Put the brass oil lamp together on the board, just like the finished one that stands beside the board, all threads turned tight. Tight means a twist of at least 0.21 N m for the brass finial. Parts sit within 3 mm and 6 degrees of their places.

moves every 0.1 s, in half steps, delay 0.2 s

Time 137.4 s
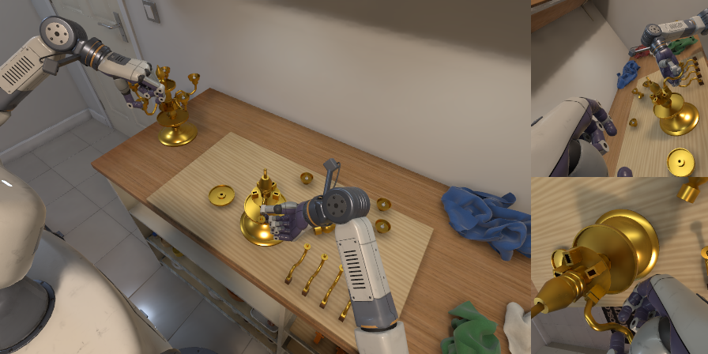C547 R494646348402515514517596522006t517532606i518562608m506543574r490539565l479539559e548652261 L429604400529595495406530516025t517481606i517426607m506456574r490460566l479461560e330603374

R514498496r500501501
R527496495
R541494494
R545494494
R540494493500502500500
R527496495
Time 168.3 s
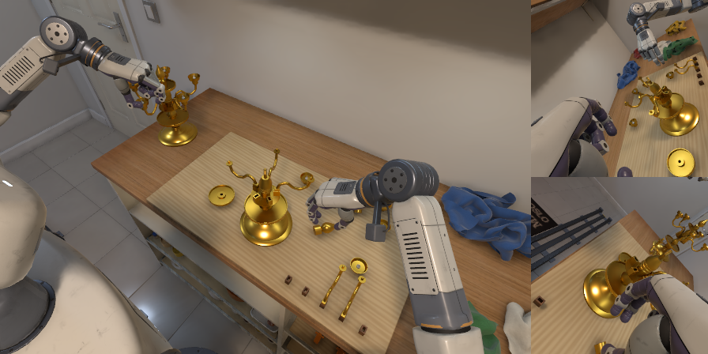C547 R533646332502600506414498551034t515522624i524571625m506571625r490540566l479539560e560628245 L429604400529595495406530516025t517481606i517426607m506456574r490460566l479461560e330604374

R510566424497512499500
R508552439497508499500
R506536459497506499500
R505518481
R501506495
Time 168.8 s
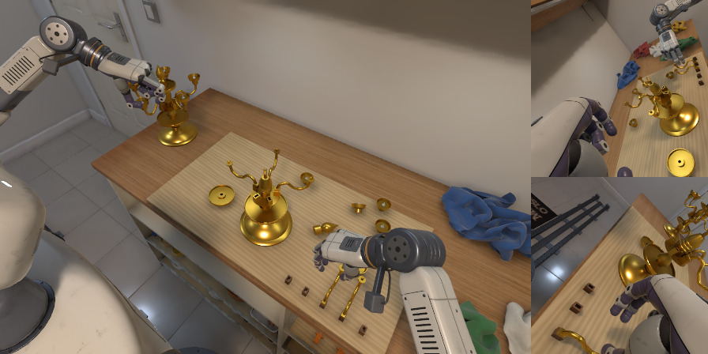C547 R536661315503600504419500559034t515522624i524571625m506571625r490540566l479539560e557627222 L429604400529595495406530516025t517481606i517426607m506456574r490460566l479461560e330603374

hold
hold
R495514491t500505500i500496500m500495500
R488530484
R490542483i500496500m500495500
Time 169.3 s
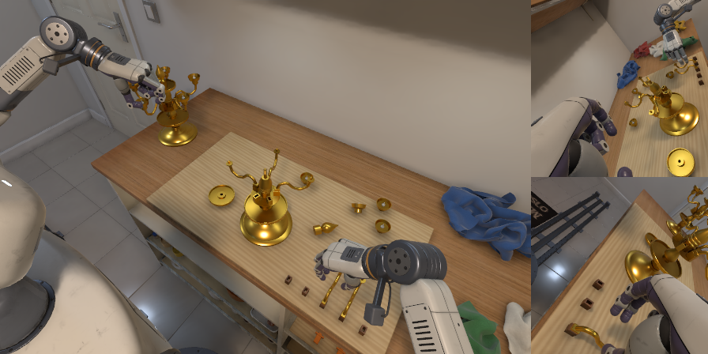C547 R535663313503600504419501559029t515525624i524569625m506568625r490540566l479539560e557627220 L429604400529595495406530516025t517481606i517426607m506456574r490460566l479461560e330603374

R494542490t500503500i500496500m500495500
R498540497t500503500i500496500m500495500
R500532500t500503500i500496500m500495500
R501518502t500504500i500495500m500495500
Ri500495500m500495500
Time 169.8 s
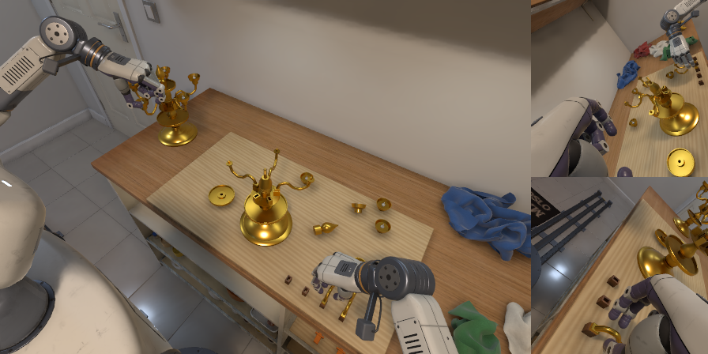C547 R534673311503600504419501559017t515530624i524563625m506561625r490540566l479539560e555628217 L429604400529595495406530516025t517481606i517426607m506456574r490460566l479461560e330603374

Rt500504500i500495500m500495500
Rt500504500i500495500m500495500
R500500500t500504500i500495500m500499499
Rt500504500i500495500
Rt499500500i499499500m500498499
